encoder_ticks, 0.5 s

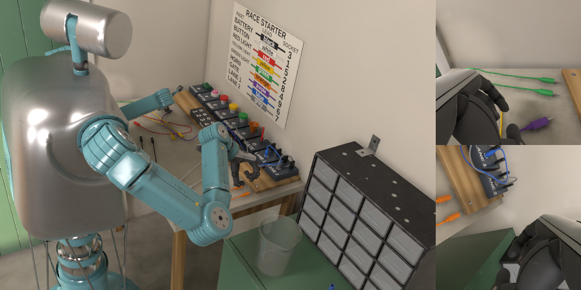R joints 50 32 -54 117 12 -103 35, 502 -199 134, 7 -42 -91, 99 16 0, 12, tips 18 28 107, 17 66 108, 6 44 75. L joints 20 16 -1 93 -33 -94 123, 491 471 34, 51 27 -82, 47 -88 0, 12, tips 17 -28 106, 17 -66 108, 7 -44 74. Torso joints 317. Base. Camera -137 -1006 994, 44 69 -58, 87 -48 9
2618,2412,1430,3381,2182,880,2446,12,18,28,107,17,66,108,6,44,75,2270,2226,2035,3105,1674,974,3448,12,17,-28,106,17,-66,108,7,-44,74,317,0,0,2048

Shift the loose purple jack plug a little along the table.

2618,2412,1430,3380,2182,880,2446,12,17,27,106,17,66,108,6,44,75,2279,2226,2036,3075,1674,995,3455,12,17,-27,107,17,-66,108,7,-44,74,317,0,0,2048
